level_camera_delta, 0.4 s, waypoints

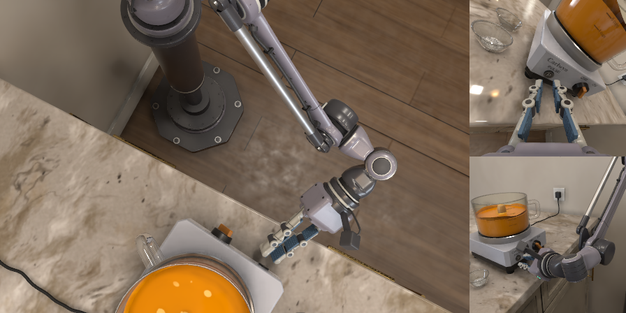R 71 797 -68, -70 36 -61, -69 -57 45, 19. Camera 848, 0 99 12, 100 0 0

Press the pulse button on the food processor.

R497500495500500500481
